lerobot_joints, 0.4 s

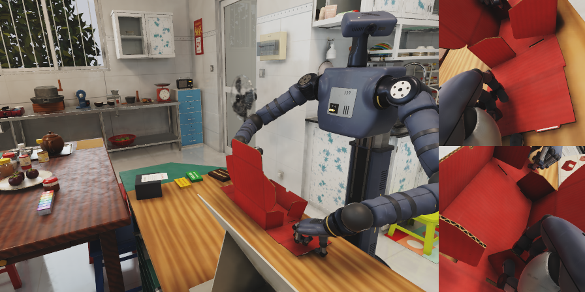R joints 45 38 -64 93 75 -52 -50, 515 -92 775, 20 0 -98, 7 100 2, 0, tips 22 39 106, 19 53 109, 6 46 61, -10 43 56, -21 42 50. L joints 22 41 -27 80 90 -67 -73, 502 245 741, 5 -17 -98, -26 95 -17, 29, tips 16 -17 107, 16 -78 108, 6 -43 74, -10 -40 66, -22 -39 59. Torso joints 679. Base. Camera 1054 769 1299, -42 -86 -29, -89 45 -3
{"right_j1.pos": 44.6, "right_j2.pos": 38.0, "right_j3.pos": -63.6, "right_j4.pos": 92.8, "right_j5.pos": 75.2, "right_j6.pos": -51.9, "right_j7.pos": -49.6, "right_grip.pos": 0, "right_thumb_x.pos": 22.5, "right_thumb_y.pos": 38.6, "right_thumb_z.pos": 105.8, "right_index_x.pos": 18.8, "right_index_y.pos": 52.6, "right_index_z.pos": 109.0, "right_middle_x.pos": 6.4, "right_middle_y.pos": 45.9, "right_middle_z.pos": 61.0, "right_ring_x.pos": -9.9, "right_ring_y.pos": 43.3, "right_ring_z.pos": 55.6, "right_little_x.pos": -21.4, "right_little_y.pos": 42.0, "right_little_z.pos": 50.2, "left_j1.pos": 21.9, "left_j2.pos": 41.3, "left_j3.pos": -27.4, "left_j4.pos": 79.8, "left_j5.pos": 90.4, "left_j6.pos": -66.9, "left_j7.pos": -73.2, "left_grip.pos": 30, "left_thumb_x.pos": 15.7, "left_thumb_y.pos": -16.6, "left_thumb_z.pos": 106.6, "left_index_x.pos": 15.9, "left_index_y.pos": -77.6, "left_index_z.pos": 107.8, "left_middle_x.pos": 6.5, "left_middle_y.pos": -43.2, "left_middle_z.pos": 73.9, "left_ring_x.pos": -9.7, "left_ring_y.pos": -40.3, "left_ring_z.pos": 66.4, "left_little_x.pos": -21.6, "left_little_y.pos": -39.0, "left_little_z.pos": 59.4, "t1.pos": 679.2, "forward.pos": 0.0, "left.pos": 0.0, "turn_left.pos": 0.0}

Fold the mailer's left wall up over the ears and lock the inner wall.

{"right_j1.pos": 44.2, "right_j2.pos": 37.0, "right_j3.pos": -64.0, "right_j4.pos": 89.9, "right_j5.pos": 76.7, "right_j6.pos": -52.0, "right_j7.pos": -51.4, "right_grip.pos": 0, "right_thumb_x.pos": 21.0, "right_thumb_y.pos": 59.4, "right_thumb_z.pos": 93.0, "right_index_x.pos": 24.6, "right_index_y.pos": 31.6, "right_index_z.pos": 91.7, "right_middle_x.pos": 6.4, "right_middle_y.pos": 45.2, "right_middle_z.pos": 62.8, "right_ring_x.pos": -10.4, "right_ring_y.pos": 42.7, "right_ring_z.pos": 55.6, "right_little_x.pos": -21.4, "right_little_y.pos": 41.5, "right_little_z.pos": 51.1, "left_j1.pos": 20.9, "left_j2.pos": 38.3, "left_j3.pos": -22.1, "left_j4.pos": 72.5, "left_j5.pos": 102.7, "left_j6.pos": -71.8, "left_j7.pos": -81.3, "left_grip.pos": 30, "left_thumb_x.pos": 16.1, "left_thumb_y.pos": -16.2, "left_thumb_z.pos": 106.7, "left_index_x.pos": 16.2, "left_index_y.pos": -78.3, "left_index_z.pos": 108.0, "left_middle_x.pos": 6.4, "left_middle_y.pos": -43.6, "left_middle_z.pos": 74.1, "left_ring_x.pos": -10.6, "left_ring_y.pos": -40.4, "left_ring_z.pos": 66.1, "left_little_x.pos": -21.4, "left_little_y.pos": -39.1, "left_little_z.pos": 59.3, "t1.pos": 677.9, "forward.pos": 0.0, "left.pos": 0.0, "turn_left.pos": 0.0}
